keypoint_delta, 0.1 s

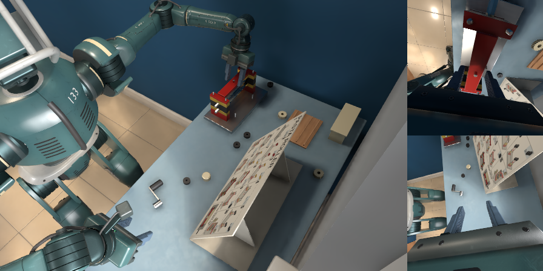R -197 672 251, 28 82 50, 83 5 -55, 50. L 58 813 870, -16 96 -21, 78 -1 -63, 46. Base. Camera 950, -5 80 60, 100 7 0

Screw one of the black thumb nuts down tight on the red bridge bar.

R500500500 L503470485498502507505501501
